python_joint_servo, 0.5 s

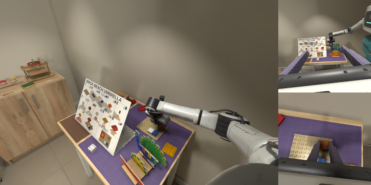R joints 38 52 -48 84 -145 90 102, 493 -494 33, 10 -44 -89, -98 -20 -1, 30. L joints 4 42 34 111 123 -93 134, 378 272 377, 28 -95 -16, -96 -29 4, 128. Torso joints 388. Base. Head -37 32. Camera 141 -54 619, 68 -51 -53, -60 -80 0
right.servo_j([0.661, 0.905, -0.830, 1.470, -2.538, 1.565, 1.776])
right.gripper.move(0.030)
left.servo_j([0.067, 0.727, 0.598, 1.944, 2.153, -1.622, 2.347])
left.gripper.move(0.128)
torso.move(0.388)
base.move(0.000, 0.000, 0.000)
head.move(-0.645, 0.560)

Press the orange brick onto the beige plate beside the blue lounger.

right.servo_j([0.654, 0.907, -0.831, 1.476, -2.539, 1.563, 1.782])
right.gripper.move(0.000)
left.servo_j([0.068, 0.727, 0.597, 1.945, 2.152, -1.621, 2.348])
